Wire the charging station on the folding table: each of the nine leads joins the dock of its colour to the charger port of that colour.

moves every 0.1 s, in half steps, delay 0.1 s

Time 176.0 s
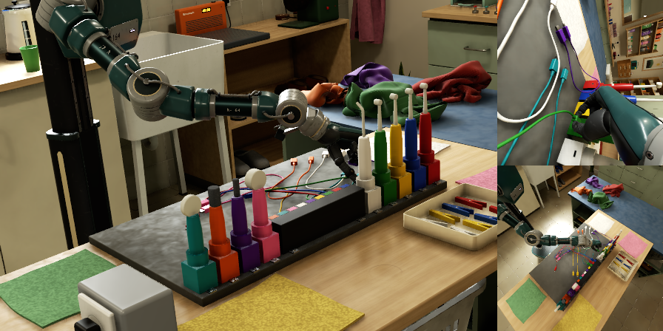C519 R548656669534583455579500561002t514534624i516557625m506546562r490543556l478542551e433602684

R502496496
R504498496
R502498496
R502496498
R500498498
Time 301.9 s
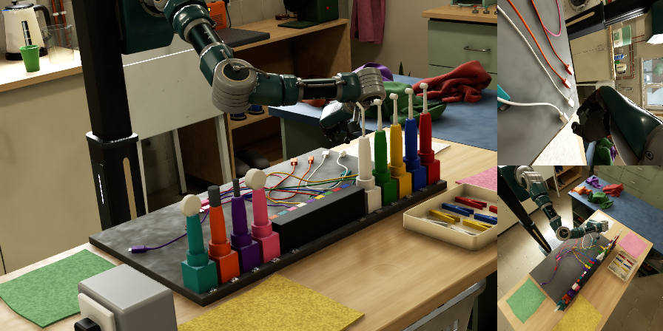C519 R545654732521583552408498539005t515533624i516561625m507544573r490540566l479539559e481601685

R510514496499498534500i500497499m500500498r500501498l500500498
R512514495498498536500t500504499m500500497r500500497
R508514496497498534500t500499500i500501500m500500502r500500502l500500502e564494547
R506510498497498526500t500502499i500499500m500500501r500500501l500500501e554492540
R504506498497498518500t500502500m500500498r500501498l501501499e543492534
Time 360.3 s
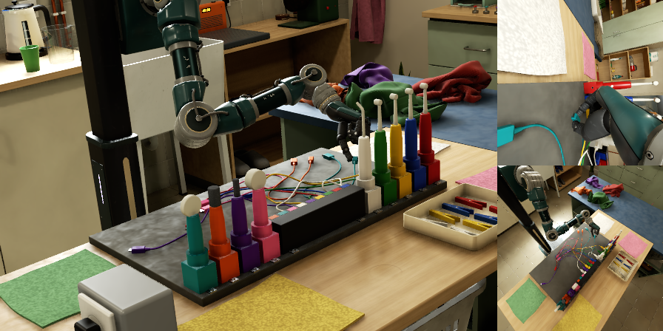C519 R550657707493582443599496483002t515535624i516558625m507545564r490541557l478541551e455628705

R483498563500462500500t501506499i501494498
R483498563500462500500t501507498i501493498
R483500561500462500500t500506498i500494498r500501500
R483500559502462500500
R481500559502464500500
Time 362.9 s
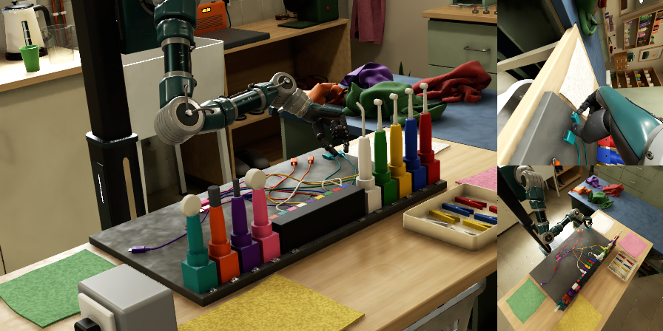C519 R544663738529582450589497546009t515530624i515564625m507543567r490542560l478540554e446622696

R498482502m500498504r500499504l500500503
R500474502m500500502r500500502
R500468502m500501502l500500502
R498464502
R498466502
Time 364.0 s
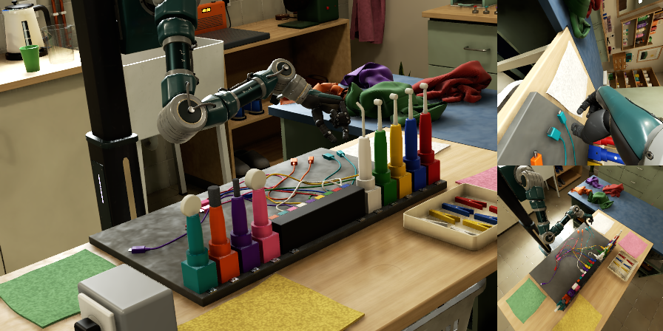C519 R544654738529582450589497546010t515530624i515565625m506543574r490540566l479539560e448620694

R498476502
R500466502
R500466502
R498474502
hold
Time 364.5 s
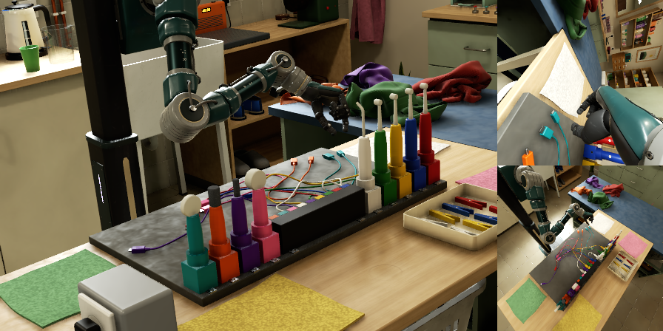C519 R544648738529582450589497546010t515529624i515565625m506544574r490540566l479539560e450620694

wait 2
B500500499
B500500494
B500500484
B500500471
B499500459
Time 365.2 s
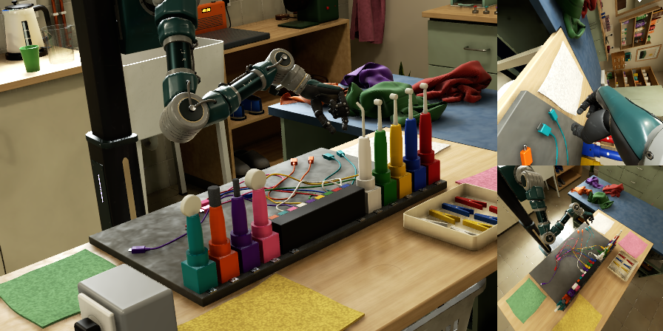C519 R543647736528582450590497544010t515529624i515565625m506544574r490540566l479539560e449619693

B499500448
B499499438
B500499430
B500499424
B500500419
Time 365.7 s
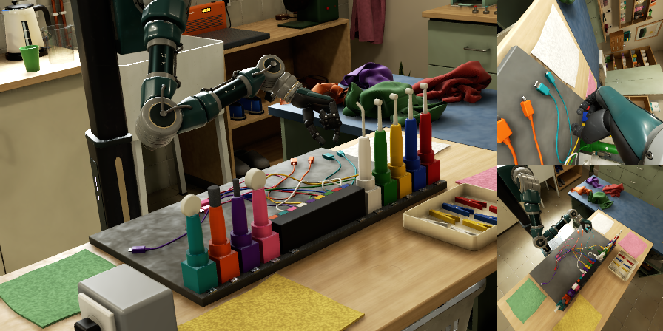C519 R534647712518582445596497527010t515529624i515565625m506544574r490540566l479539560e433619687

B499500416
B499500415
B499500416
B500500419
B500500423
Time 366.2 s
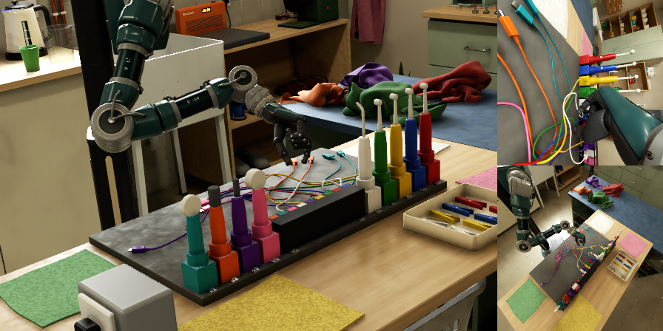C519 R511647679502582442600497498010t515529624i515565625m506544574r490540566l479539560e407619684

B500499430
B499499438
B499499448
B500500458
B500500470
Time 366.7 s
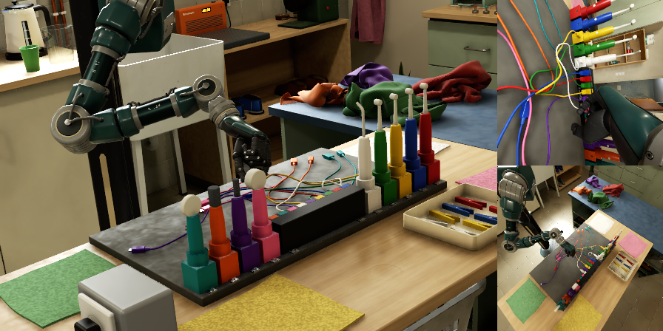C519 R486647658488582444597497475010t515529624i515565625m506544574r490540566l479539560e386619687

B500500482
hold
hold
hold
R478500493 B500500499
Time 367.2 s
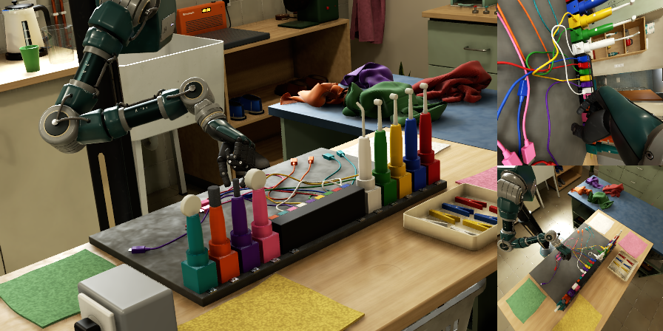C519 R478647654485582444595497469010t515529624i515565625m506544574r490540566l479539560e381619689

R455500484500500502500
R425502473500500504500
R413504466502502504500
R409510464502502504500
R419514468
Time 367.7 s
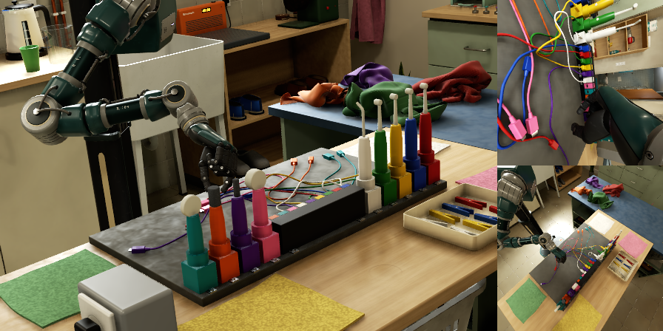C519 R466648649483582445595499469010t515529624i515565625m506544574r490540566l479539560e369612691

R443526479
R470534491500500502500
R492526498
hold
hold
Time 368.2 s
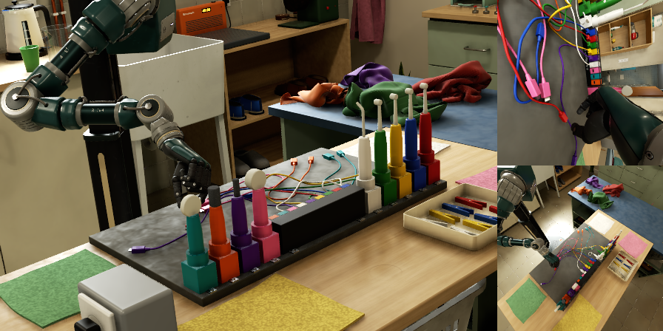C519 R453654644481582446595500468010t515529624i515565625m506544574r490540566l479539560e359606697

hold
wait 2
R504498502
hold
hold
R502500502
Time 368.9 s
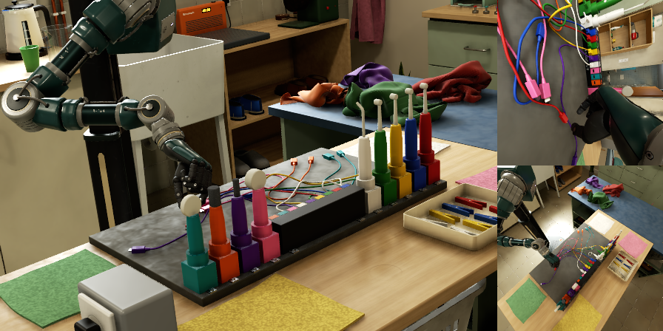C519 R453654644481582446595500468010t515529624i515565625m506544574r490540566l479539560e359606697

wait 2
R485504485498506498500
R467512471498510496500
R458530464498514496500
R461542470496512496500
R477546481e499512522
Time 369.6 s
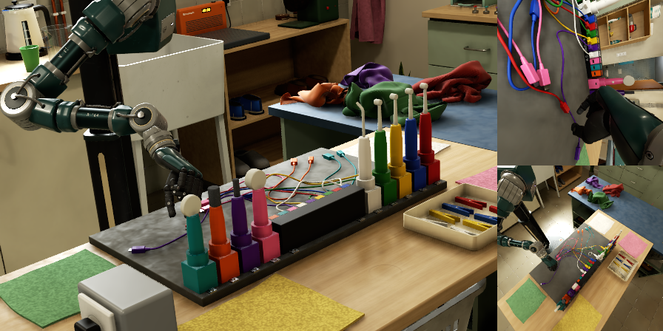C519 R447658638480582447592498462010t515529624i515565625m506544574r490540566l479539560e358606700

R492538494
R500522500500500500500
R502508502
Rt502499501
hold
Rt503499501
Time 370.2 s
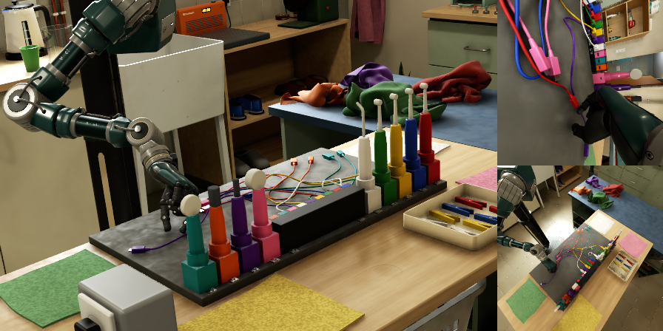C519 R445664636479581446592496460010t513530624i515565625m506544574r490540566l479539560e358609703

R504504498
R510502496t504498501
R516502495500498500500
R518502495t505501500
R520502497500496500500
R520502505t505507499
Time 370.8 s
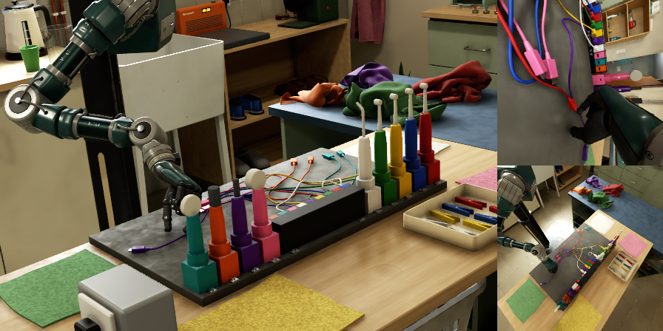C519 R447663636479581446592497460016t513523625i515565625m506544574r490540566l479539560e360609701

R520502511t506508499
R517500519t506508499
R517500521t506508499
R513500523t506506499
R511502521t505504499
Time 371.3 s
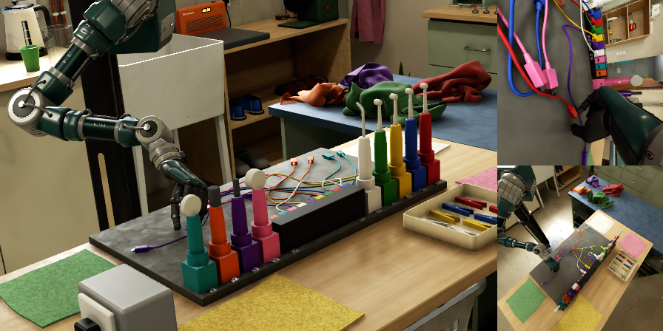C519 R451663637480581445592497462010t515529625i515565625m506544574r490540566l479539560e361611701

R511502521
R511502523
R511500525t504500500
R507500520t504498500
hold
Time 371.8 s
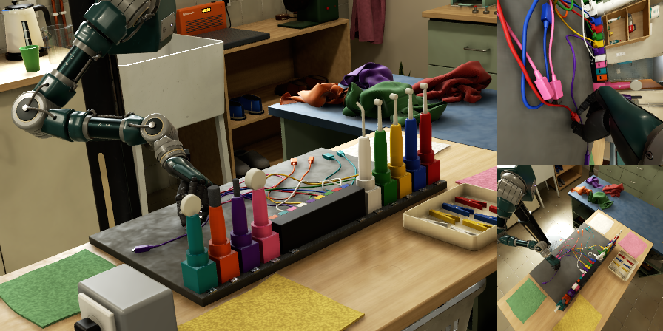C519 R453663642480581445592497462006t516533624i515565625m506544574r490540566l479539560e363613704

R502502504t503497500
Rt503497501
Rt499501501i500495500
hold
Rt499502501i500495500
Rt500503500i501495500
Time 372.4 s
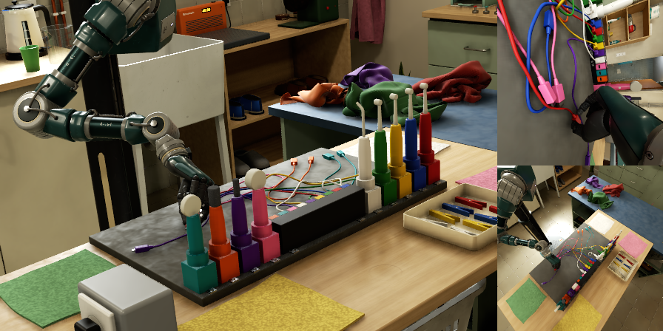C519 R454663643480582446592497462005t516532624i515561625m506544574r490540566l479539560e363614704

Rt500504500i501495500
Rt500501500i500499500
Rt501509497i501491496m500500499r500500499l500500499
Rt502517494i503483493m500500497r500500497l501500497
Rt503523491i504479490
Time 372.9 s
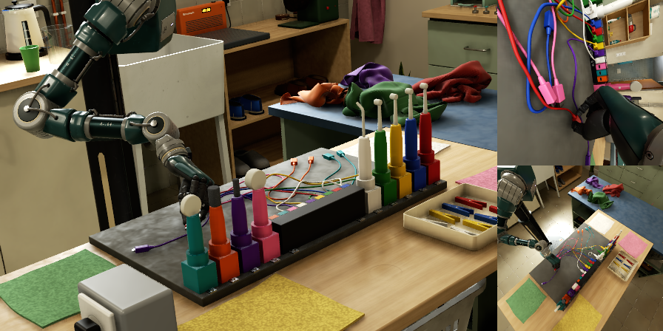C519 R454663643480582446592497462002t515534624i516558626m506544574r490540566l478539560e363614704

Ri504480491m500500497r500500497l501501497
Rm500500497r500500497l501500498
Rt502519493i502483493m500500497l500500498
Rt502512497i502490497m500500497r500500497l500500498
Rt502510497i501492497m500500497l500500498
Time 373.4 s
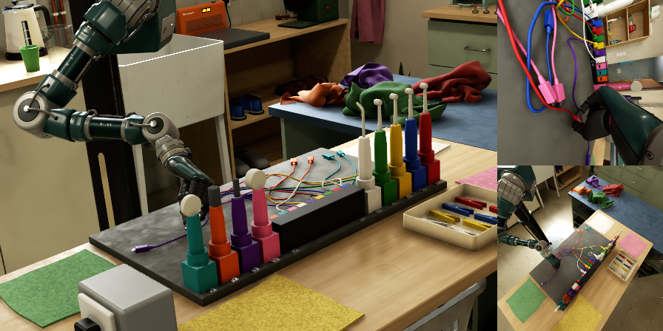C519 R454664643480582446592497462001t515535624i516557625m506544569r490540561l479540555e363614704

Rm500500497r500501497l500501498
R502496502m500500497l500501498
R502476502m500500497r500501498l500501498
R506452506500498500500
R519438527500490500500t502509497m500501498r499501498l500501499
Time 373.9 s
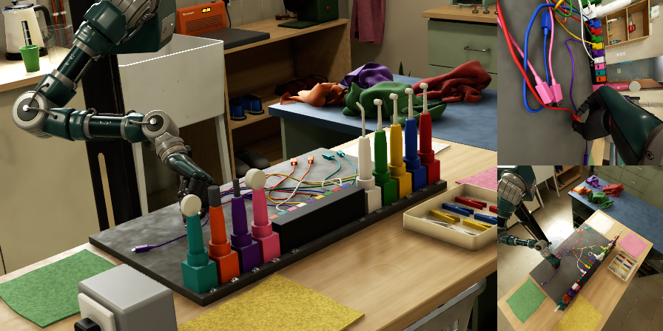C519 R454661643480582446592497462001t515535624i516558625m506544564r490541557l479541552e362614704

R538440552500482500500
R555456574500476500500e511496472
R566474587500472502500e521506473
R570488593500470502500e531514473
R570492595500468502500e537520476
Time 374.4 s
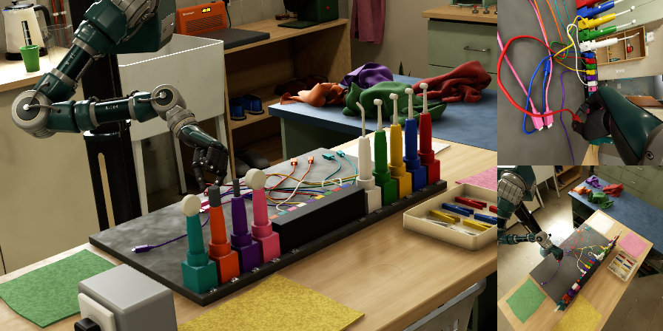C519 R466650658490581443598497479002t516535624i516558625m506545563r490542556l478542551e364612698

R570492593502468502500t501512496i502489496r500501500
R570492593502468502500t501514495i502486495
R570492593502468500500t502516494i503484494
R570492593500468500500t501514495i502486495
R570492593500468500500t502516494i503484494
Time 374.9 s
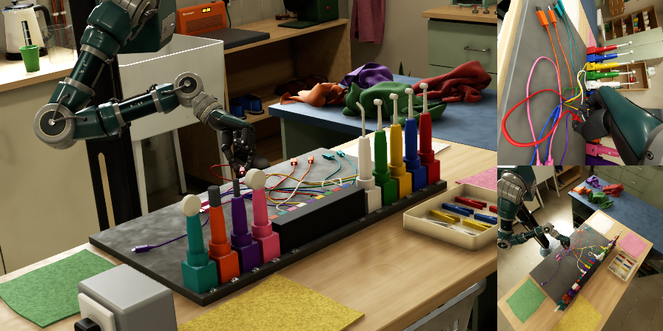C519 R483648682505581442600499507001t515535624i516558625m506545563r490543556l478542551e376619693

R570492591500470502500t502518494i503482493
R574494587502470502500t503520493i504480492
R583494578502470502500t503521492i504479491
R593498560502470500500
R604500543500474500500
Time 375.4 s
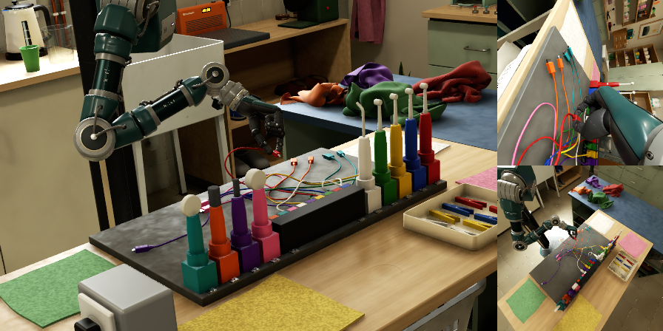C519 R503646703518582445595501532000t514536624i517558625m506545563r490543556l478542551e397628692

R609502523500478500500
R614504509500480500500
R614504499502482498500
R614506495502482498500
R612506493502482498500
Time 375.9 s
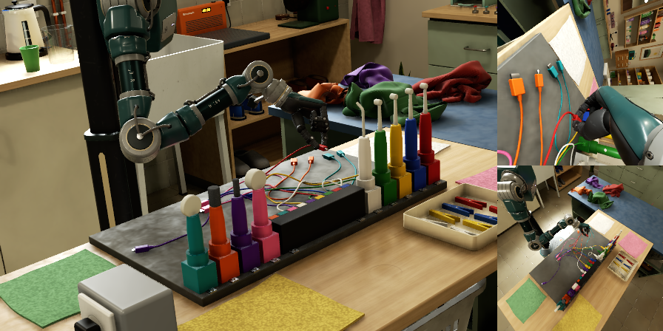C519 R532647706528581449587501549001t514536624i516558625m506545563r490543556l478542551e423630690

R612506493500482498500
R612506493500484498500
R612508493500484498500
R602514492502486498500
R589522488502488498500t505521491
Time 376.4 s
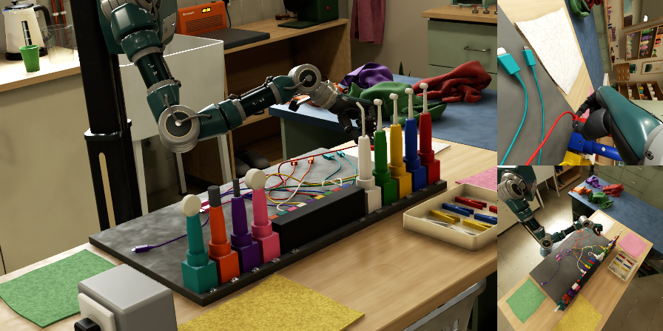C519 R561650704535581453579501561001t514536624i516558625m506545563r490543556l478542551e446625690

R561530487500492498500
R533532483
R510522490
R502508496t503514495i502486495r500501499
R498500502502500500500t502509498i501491497l500500499
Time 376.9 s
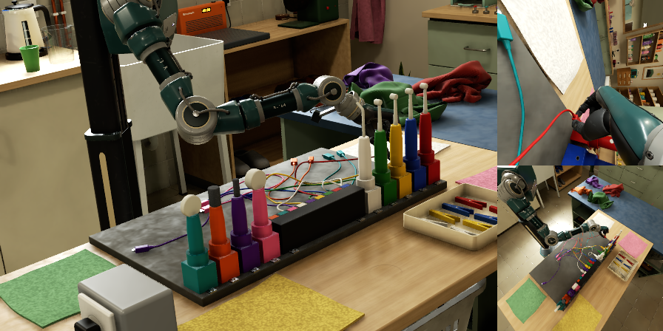C519 R572656701537581455576501564001t516536624i516558625m506545563r490543556l478542551e457621691

hold
R498500500500500500500
Rt501510497
R502500494500498500500
R513500481500494500500
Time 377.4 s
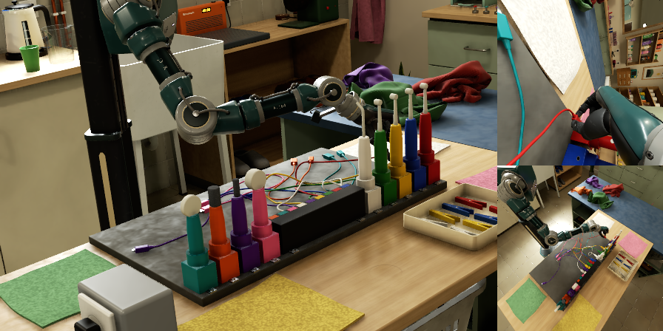C519 R572656701537581455576500565002t517535624i516558625m506545563r490543555l478542550e457621691

R523498469500490498500
R523498467500492498500
R517496477
R508496490500498500500
hold
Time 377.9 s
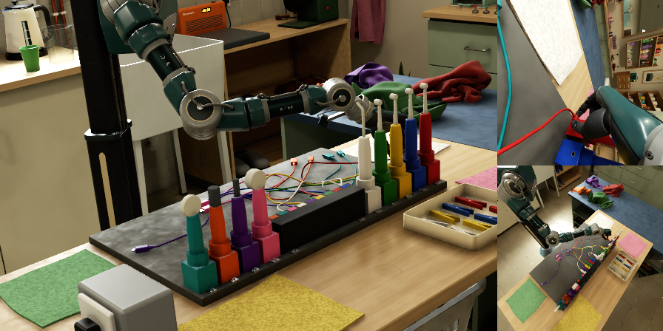C519 R577656694540581458573500568002t517535624i516558625m506545563r490543555l478542550e460617688

hold
Rt500510497
hold
R496500504
R494500506
hold
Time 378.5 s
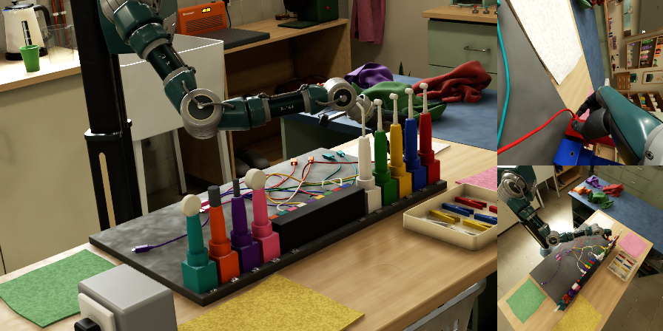C519 R577656694540581458573500569002t516535624i516558625m506545563r490543555l478542550e461617688

hold
hold
R502498498
R506498494
R506498492
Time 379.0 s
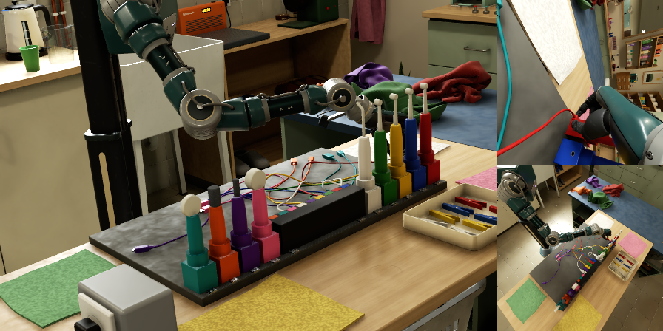C519 R577656694540581458573500569002t516535624i516558625m506545563r490543555l478542550e460617688

R506498496
R504496496
R502498498
R500498496t499510497i502490497
R502498496
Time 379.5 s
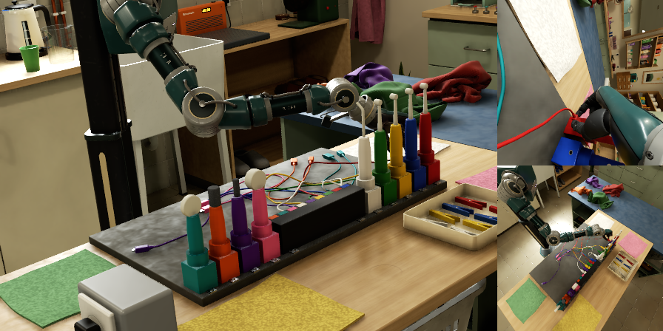C519 R579656692540581458573500569002t517535624i516558625m506545563r490543555l478542550e462616688

R504498492t499513496i502487496
R504500490500500500500t499515494i502485494
R505500488t500517494i503483493
R507500486t500519493i504480492
R507498488t500521492i503479491
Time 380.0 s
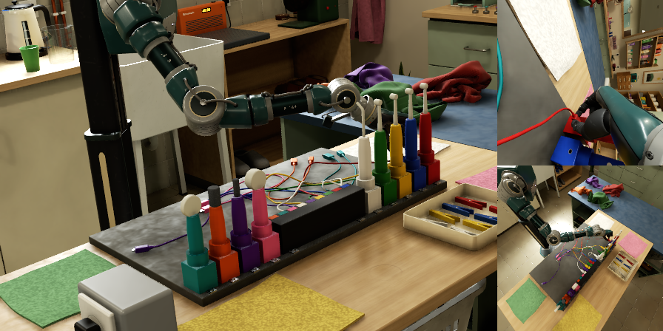C519 R579656691540582458572500569001t517536624i518558625m506545563r490543555l478542550e463615688

R504498492t499522491i500478490
Rt499523491
hold
hold
Rt502522491
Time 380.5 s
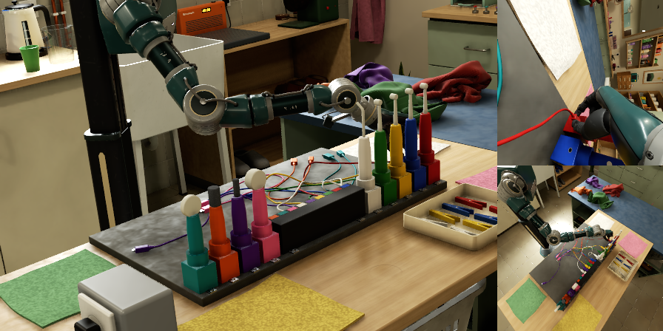C519 R579656691540582458572500569001t516536624i519557625m506545563r490543555l478542550e463614688

hold
R504496492t503527488i502473487
R504494490t503528487i503472485
R507494488
R507496486
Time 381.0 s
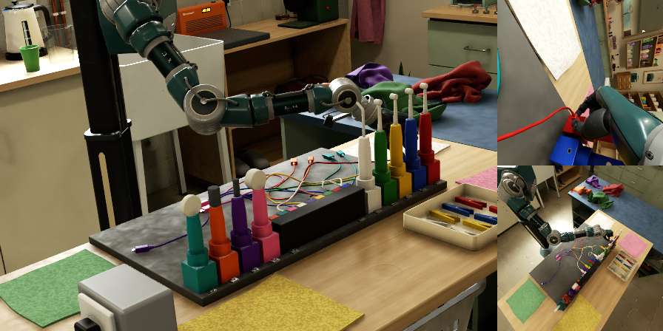C519 R580655691540582459572500569000t517536624i517558625m506545563r490543555l478542550e463614688

Ri505472486
R505498488
hold
hold
Rt498526488
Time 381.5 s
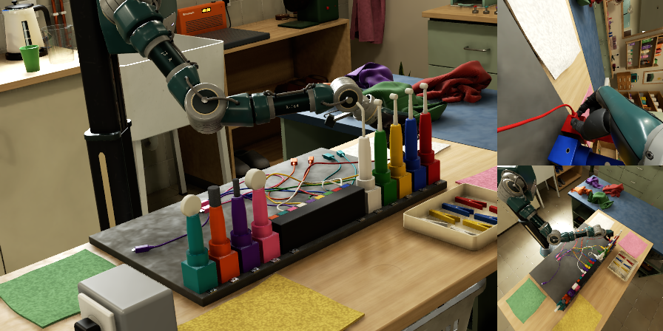C519 R580655690540582459572500569000t520537623i516558625m506545563r490543555l478542550e464614688

hold
R501498486
R499498482
R501500482
R505500484
R507500484t497526488i506471485
